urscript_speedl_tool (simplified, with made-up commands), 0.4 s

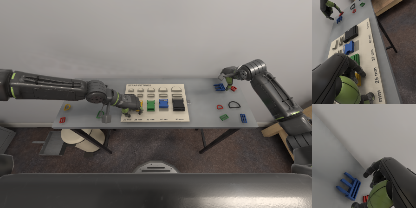R 383 528 472, 20 98 2, -10 0 100, 40, tips 15 9 124, 15 85 125, 7 44 74, -10 40 66, -21 39 59. L -106 541 286, -1 100 1, -96 0 -28, 23, tips 15 -21 124, 15 -74 126, 6 -43 73, -10 -40 65, -22 -39 58. Base. Head 0 57. Camera 567, 0 84 54, 100 0 0

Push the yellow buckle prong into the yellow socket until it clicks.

right: speedl(in_tool([0.001, -0.001, 0.001, 0.00, 0.00, 0.00]), a=5)
right: rq_move(149)
right: set_thumb([0.000, 0.000, 0.000])
right: set_index([0.000, 0.000, 0.000])
right: set_middle([0.000, 0.000, 0.000])
right: set_ring([0.000, 0.000, 0.000])
right: set_little([0.000, 0.000, 0.000])
left: speedl(in_tool([-0.038, -0.002, 0.001, 0.01, 0.00, -0.11]), a=5)
left: rq_move(194)
left: set_thumb([0.000, 0.000, 0.000])
left: set_index([0.000, 0.000, 0.000])
left: set_middle([0.000, 0.000, 0.002])
left: set_ring([0.000, 0.000, 0.002])
left: set_little([0.000, 0.000, 0.002])
set_base([0.000, 0.000, 0.000])
set_head([0.00, 0.00])
